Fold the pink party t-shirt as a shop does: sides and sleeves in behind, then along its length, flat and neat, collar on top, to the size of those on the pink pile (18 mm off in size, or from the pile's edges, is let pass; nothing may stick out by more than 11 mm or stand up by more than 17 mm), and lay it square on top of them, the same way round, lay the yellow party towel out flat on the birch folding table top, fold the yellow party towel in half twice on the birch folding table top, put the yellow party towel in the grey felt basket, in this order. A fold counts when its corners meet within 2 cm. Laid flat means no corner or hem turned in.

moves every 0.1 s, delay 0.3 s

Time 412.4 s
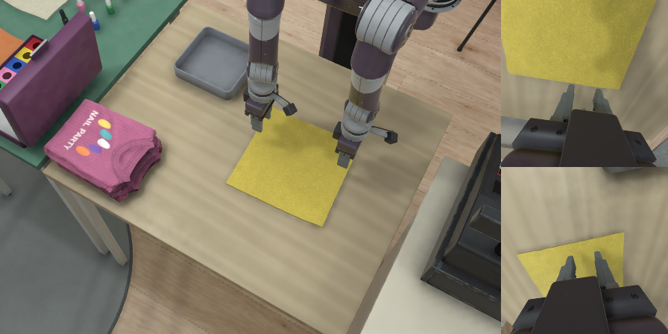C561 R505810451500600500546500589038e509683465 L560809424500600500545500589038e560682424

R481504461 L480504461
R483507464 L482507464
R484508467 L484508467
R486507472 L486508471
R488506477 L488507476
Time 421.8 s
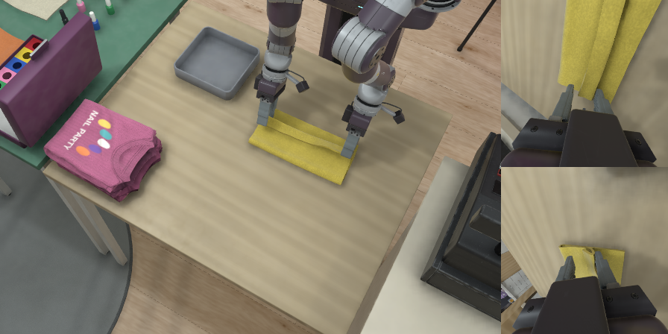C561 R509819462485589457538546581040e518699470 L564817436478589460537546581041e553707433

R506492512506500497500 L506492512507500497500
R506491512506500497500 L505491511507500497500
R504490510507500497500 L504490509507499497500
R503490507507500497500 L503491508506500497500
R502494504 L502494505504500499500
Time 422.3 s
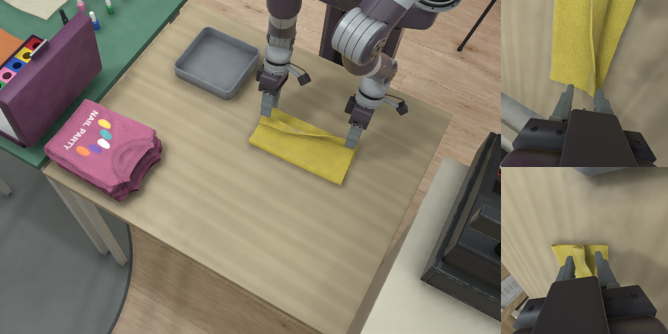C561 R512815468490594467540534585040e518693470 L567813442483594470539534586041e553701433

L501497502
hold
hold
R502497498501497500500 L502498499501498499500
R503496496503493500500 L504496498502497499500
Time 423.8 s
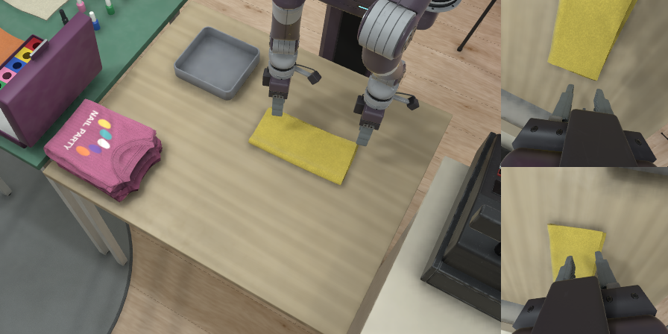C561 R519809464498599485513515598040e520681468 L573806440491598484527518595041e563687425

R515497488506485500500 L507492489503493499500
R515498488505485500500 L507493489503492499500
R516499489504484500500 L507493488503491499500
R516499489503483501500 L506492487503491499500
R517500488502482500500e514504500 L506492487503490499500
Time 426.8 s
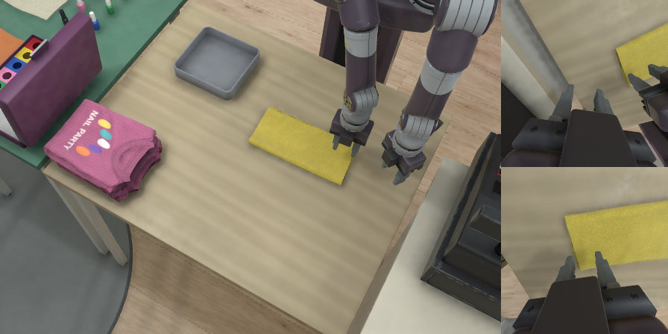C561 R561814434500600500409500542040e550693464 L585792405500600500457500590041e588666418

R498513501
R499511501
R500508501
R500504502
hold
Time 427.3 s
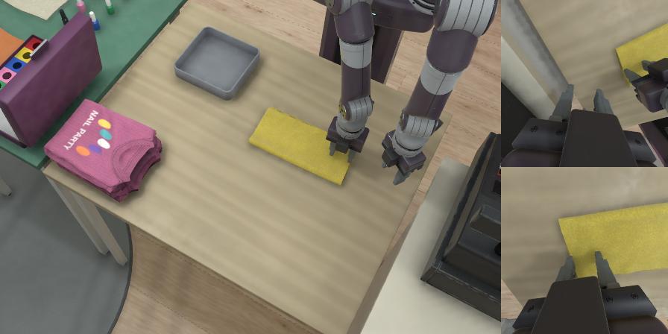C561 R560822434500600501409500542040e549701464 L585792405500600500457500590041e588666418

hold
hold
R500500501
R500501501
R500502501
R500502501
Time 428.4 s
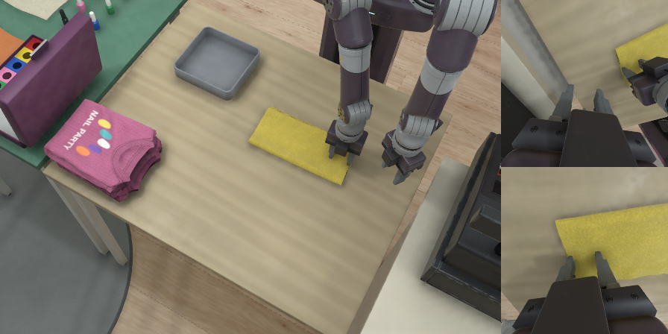C561 R560825435500600500409500542040e549704464 L585792406500600500457500590041e588666418

R498502502
R497502503500500500495
hold
R497502503500500500494
R496502503
R496502504500500500495
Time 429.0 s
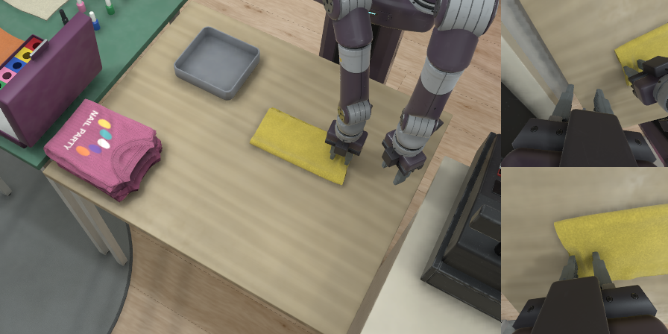C561 R560825435500600500409500542031e549704464 L586792406500600500457500590041e588666418

R496502504
R497503504500500500494
R497503504
R496502504500500500492
R496502504501500500492
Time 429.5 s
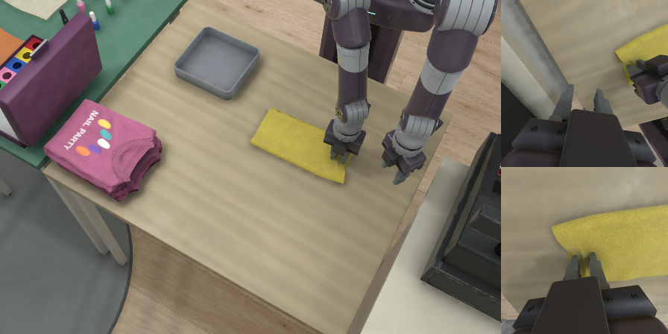C561 R559825435501600500409501542021e548704464 L586792406500600500457500590041e588666418

R497502504
hold
R498503503
hold
R498502503500500501500
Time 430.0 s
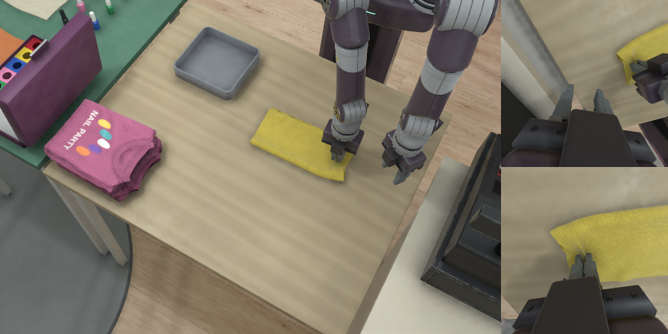C561 R558825435501600500409501542007e548704463 L586792406500600500457500590041e588666418

hold
hold
hold
R499501503500500500509 L497499497
R501500502500500500520 L495499492500499500500
R503498501 L493499488500498500500
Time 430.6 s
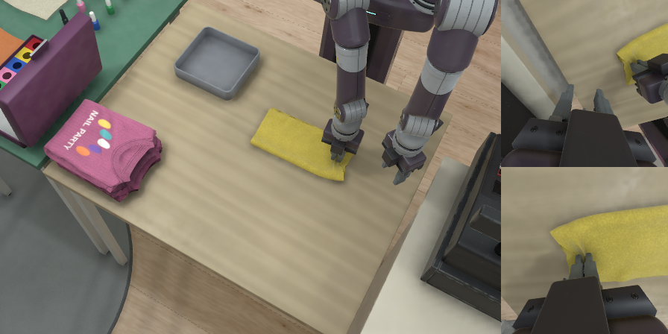C561 R558825435500600500409500542007e548704463 L586792406500600500457500590041e588666418

R504497499501500501514 L493499487500498500500
R506497498 L492499486499498500500
R506497499501500502518 L492499485499498500500
R507495499501500503500 L492499484500497500500
R507495498502500504500 L492499484500497500500
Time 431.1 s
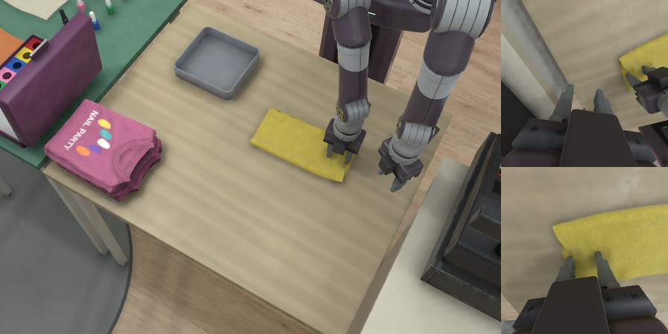C561 R559825435500600501409499542040e549703464 L583792400500600501455499589041e587667417

R506494498502500504500 L492499485
R505494499502500504500 L492499487499498500500
R503494500501500503500 L493499489
R501495501501500503500 L494498490499498500500
L496498495
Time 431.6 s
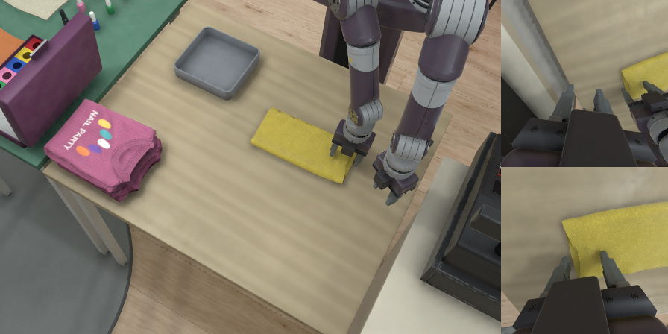C561 R563822433494600503409493541058e552704464 L579792391500600501451500587041e586670416

L498499499
hold
hold
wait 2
R499499502
hold
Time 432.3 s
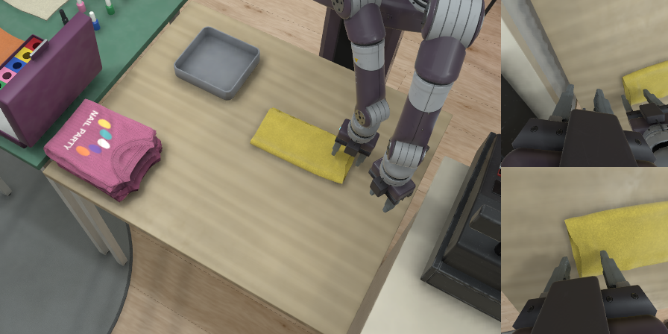C561 R563821433490599505410489541058e554704465 L577792388500600500449500586041e584671416

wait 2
R497498502499501499490
R495498503498502498500
R493500504498503497500
R491503505499503498500
R494505503
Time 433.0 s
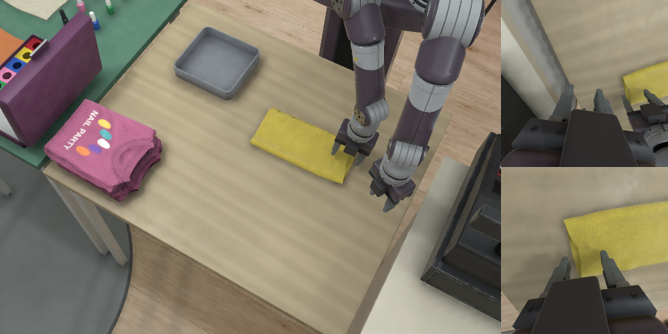C561 R563821433491599504410490542054e553703465 L577792388500600500449500586041e584671416

R498506502500501499500
R500506501
R500505501
hold
R499500501
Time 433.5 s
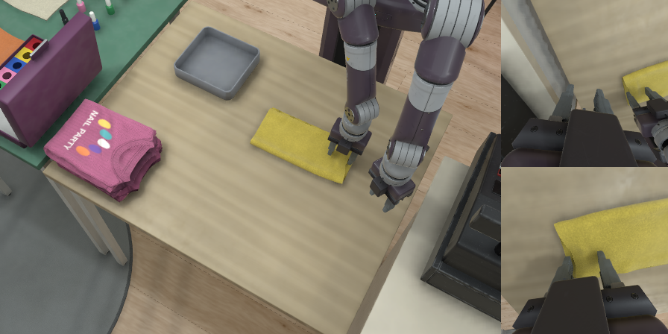C561 R560823435494600503411493545048e551703464 L577792388500600500449500586041e584671416

hold
hold
hold
R500501501
R500502502
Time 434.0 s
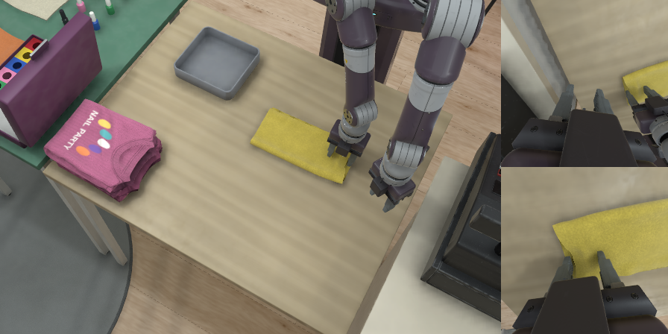C561 R560824435495600503411494545048e551705464 L577792388500600500449500586041e584671416

R500502502
R500502501
R499503501
hold
L500499501
hold
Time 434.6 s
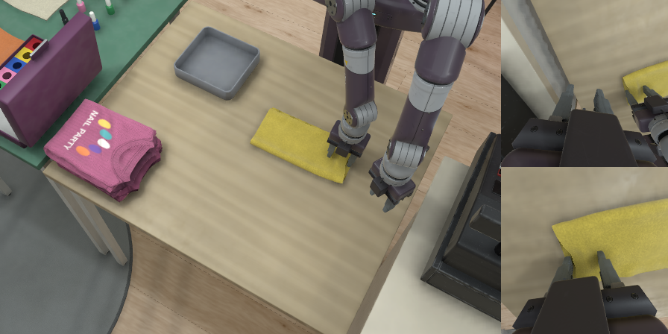C561 R560826435494600503411494545048e551706464 L577792388500600500449500586041e584671416

R499502502
R498502502500500501495
R497502503
R496501503501500501494
R496502504501500502500
R496502503501500502495
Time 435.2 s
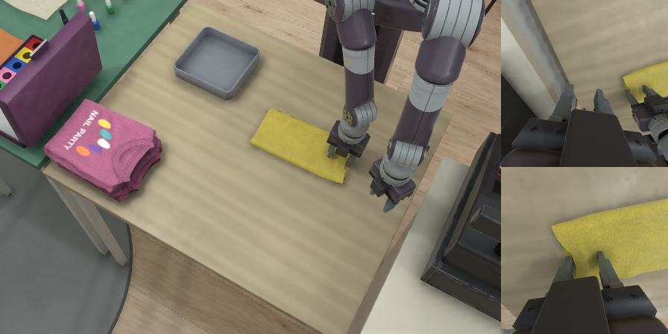C561 R560826435494600503411494545044e551706464 L577792388500600500449500586041e585671416

R496501504501500502500
R496502504501500502495
R496502504501500503500
R496502504502500503495
R495502504502500504500
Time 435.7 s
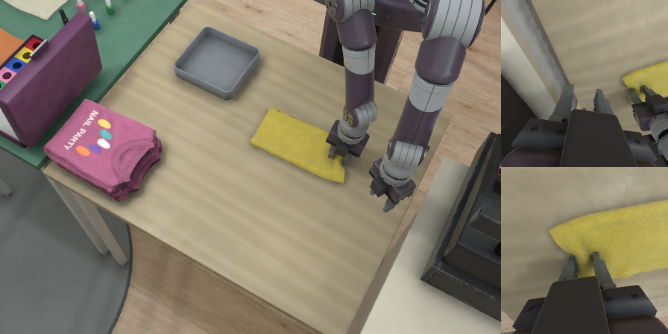C561 R559826435492600504411491545033e551706464 L577792388500600500449500586041e584671416

R495501504502500504495
R495502504503500505500
R496502504504500506494
R496501504503500506500
R495502505502500505493
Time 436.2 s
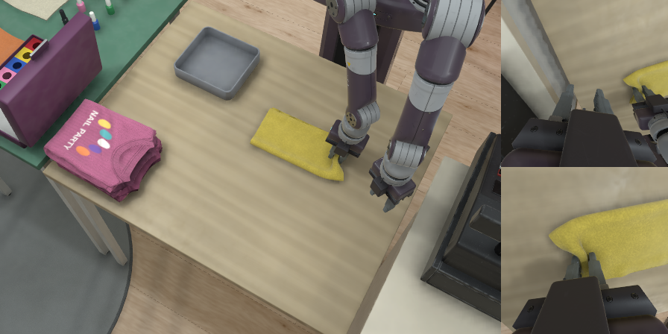C561 R557826436487599506412486545019e552707464 L577792388500600500449500586041e584671416

R496502504502500503493
R497501504501500502495
R497502503500500501495
R498502503500500501495
R498502503
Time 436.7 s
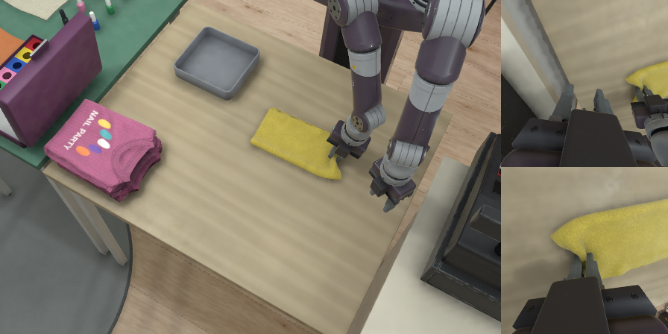C561 R556825436480597510413477544011e553710465 L577792388500600500449500586041e584671416

hold
hold
R496495504500500499500
R492490506500501498500
R490486507499501497500
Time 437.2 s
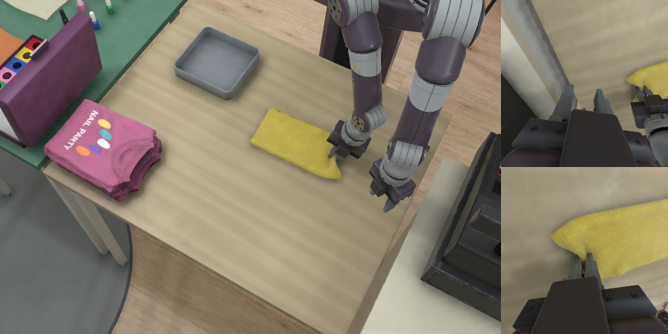C561 R556825436479597510413476544010e553710465 L577792388500600500449500586041e584671416

R490485507499501496500
R489483507498500496500
R487481508497500495500
R486480508497501494500
R485481509497501493500
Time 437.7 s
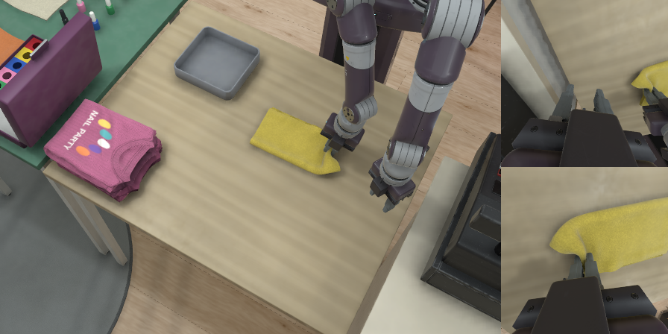C561 R552820439484598509413482545009e550702464 L577792387500600500449500586041e584671416

R484484509496501493500
R484488510496500492500
R486491510496500491500
R487493509496500491500
R486494507495501491500
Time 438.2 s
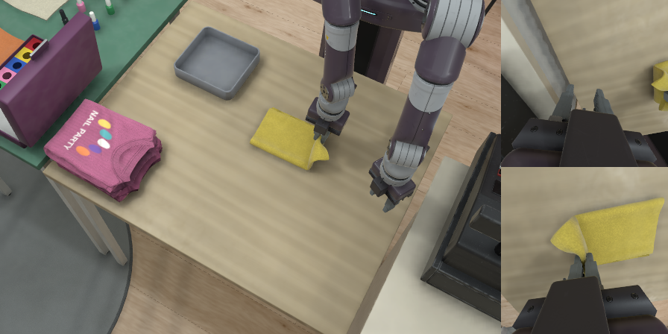C561 R545811443496600502411496546009e542687464 L577792388500600500449500586041e585671416

R486496507495501491500
R487498508494500491500
R487501509494500491500
R486505509495500491500
R486508509495500491500
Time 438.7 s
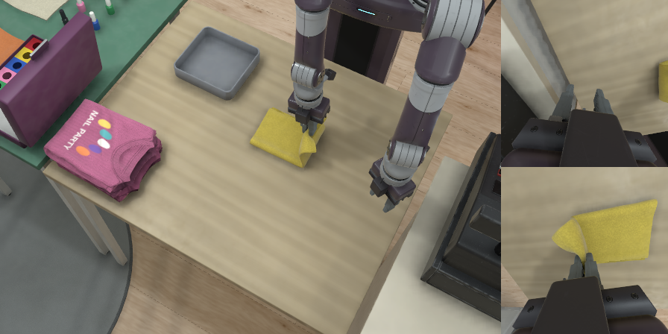C561 R537808446511599494413513547009e530683470 L577792387500600500449500586041e585671416

R487509508495500491500
R487510508495500492500e482516514
R486510508495501493500e482514508 Le500501500
R486510508495501494500e482513505 Le500501499
R486509507496500494500e482513503 Le499500499
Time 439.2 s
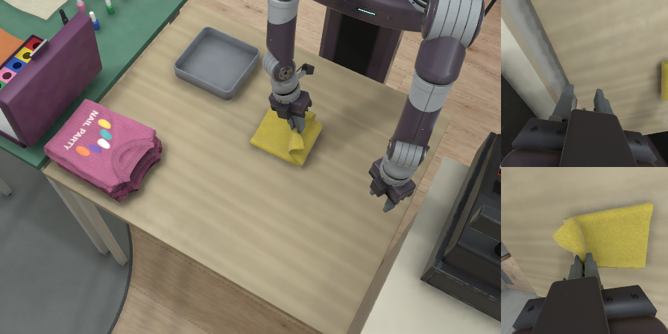C561 R530811450527595486416531545009e518691485 L577792388500600500449500586041e585671416

R486510508496500494500e482513501
R486510508497500495500e483513501 Le500501499
R488510507497501496500e485511499
R493505504e491506498
R498502503e497502499
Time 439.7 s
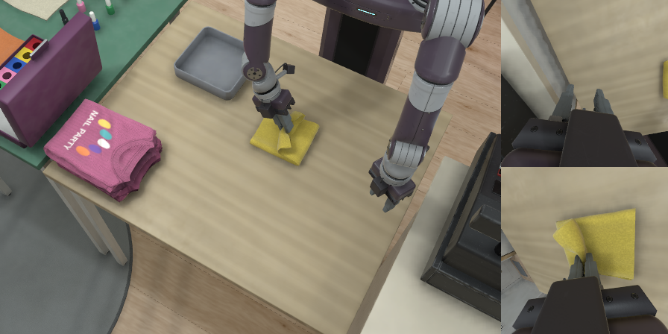C561 R523817454538590479421543543008e508698488 L577792388500600500449500586041e585671416

Re500500499
hold
hold
hold
R498497502500499499500
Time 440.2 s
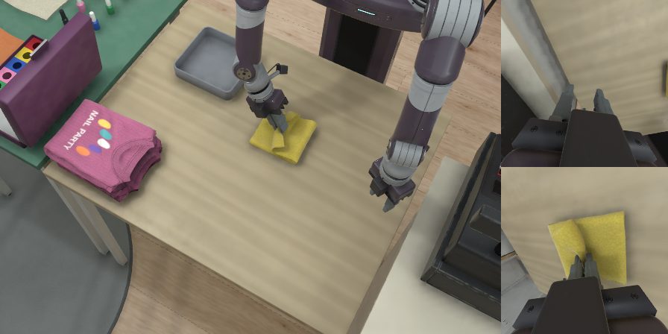C561 R521819455540589477422546543008e504701488 L577792388500600500449500586041e585671416

R496496504
R495497504
R495500504e494500498
R496501503e494501496
R497502503e495502496
Re497501497
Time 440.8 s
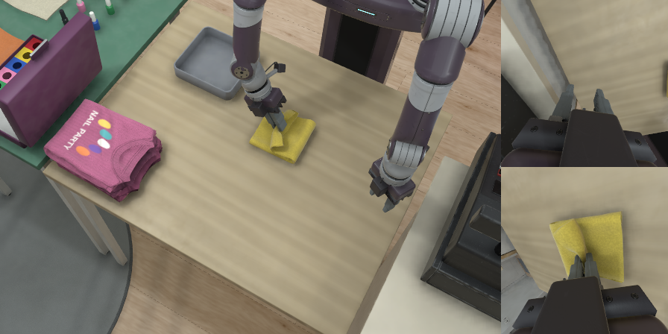C561 R519818456541588477422547542008e503700488 L577792388500600500449500586041e585671416

R499500501
hold
hold
R501499502499500500500
R501499503
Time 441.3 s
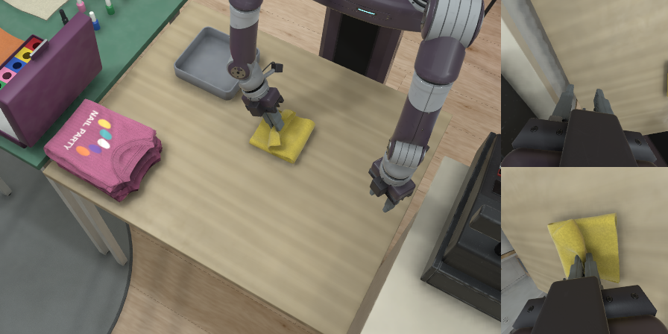C561 R518819457541588478422547542008e501700487 L577792388500600500449500586041e585671416

R501499503e498500498
R501499503500500500515e498499495
R502499502500500500512e499498495 Le500501500
R502498500500500500511e501499498
R504496499e502499500
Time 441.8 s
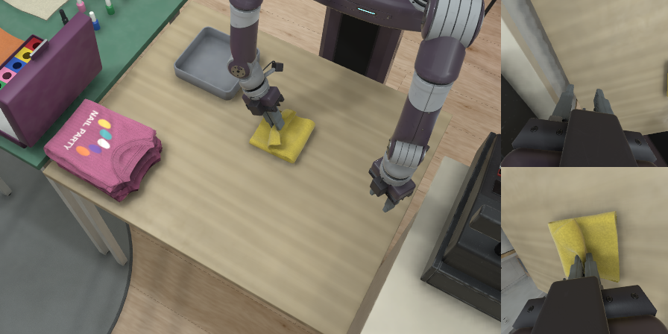C561 R518819457541588477422547542011e501700487 L577792388500600500449500586041e585671416

R505495498500500500530e503498499
R506495498e503496496 Le500501500
R506495498e503496496
R506494498e504495497
R504494499501500501500e505493496 Le500500500
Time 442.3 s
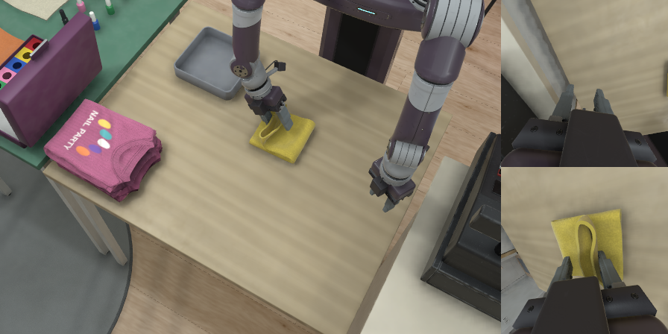C561 R520818457541588477422547542050e502699486 L577792388500600500449500586041e585671416

R499494502502500503500e503493498
R495494505502500504500e501491499 Le500502500
R491493506502500505500
R489493507503500506500
R488492508504500506500
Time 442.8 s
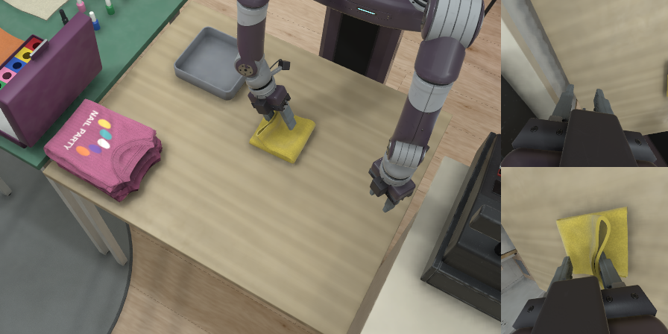C561 R521815456538590479421544543050e504696485 L577792388500600500449500586041e585671416

R487493509504500506500
R486492509504500507500
R487491509504500507500
R489490508504500506500
R490490507503500506500
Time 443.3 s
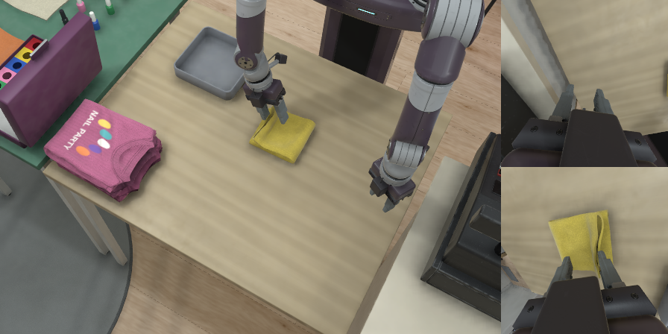C561 R515811460529594484417533545050e504689484 L577792388500600500449500586041e585671416

R491489506503500506500
R494489505503500505500
R497493503
hold
hold
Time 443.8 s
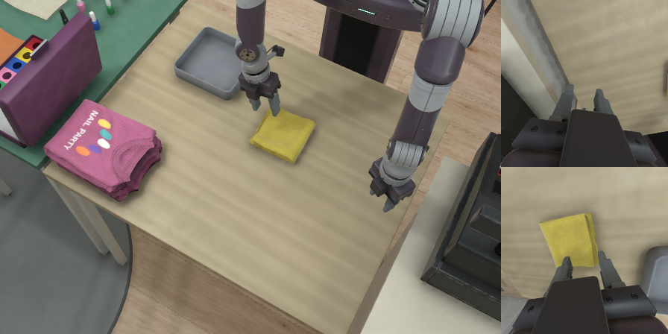C561 R509806462518598489414521546050e504682484 L577792388500600500449500586041e585671416

hold
hold
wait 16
R501506501
R502514501500499500500
R502520502
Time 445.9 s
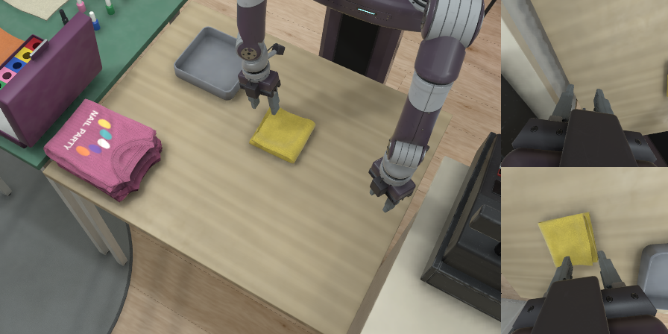C561 R509805463517598490414519547050e504680483 L577792388500600500449500586041e585671416

R502521501500499500506
R502521501
R501520501500499500500
R501518501
R500516500
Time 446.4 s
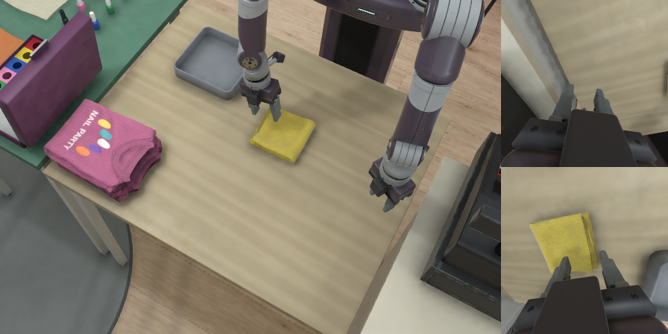C561 R510814463517598491413519546056e504687482 L577792388500600500449500586041e585671416

R500513500
R500510500
R500505501
hold
R500500501
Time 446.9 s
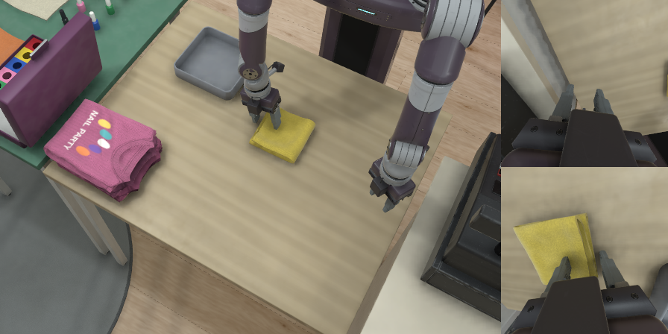C561 R510823463517598492413519545056e504697481 L577792388500600500449500586041e585671416

hold
hold
R500500501
R501501501
R501502501
R501502501
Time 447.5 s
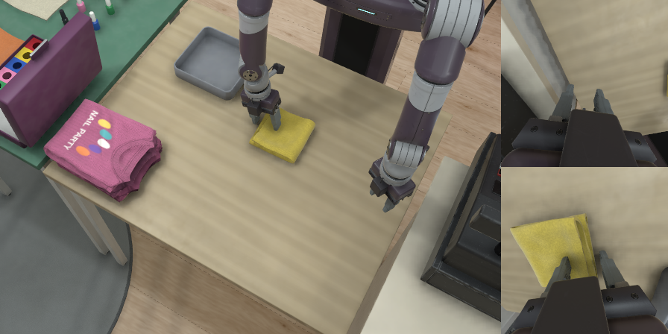C561 R510824463517598491413519545056e505699481 L577792388500600500449500586041e585671416

R500502501
hold
hold
R501502501
hold
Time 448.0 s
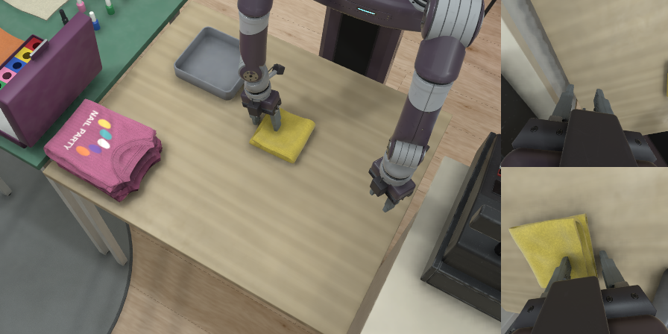C561 R510825463517598491413519545056e505699481 L577792388500600500449500586041e585671416

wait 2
R501502500
R502501500500500500496
R503501499499500499500
R503502499499500498492
R503501500499500498500
R502501500498500498496
R503501499498500498500
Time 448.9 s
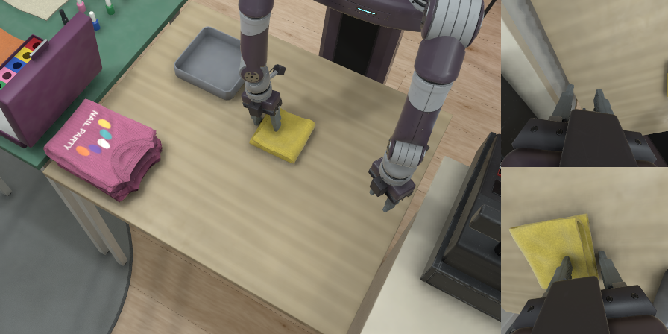C561 R511825462517598491413519545052e505699481 L577792388500600500449500586041e585671416

R502501500499500498496
R503502499499500497500
R503501499498500497495
R503502499498500497500
R503501499498500497496
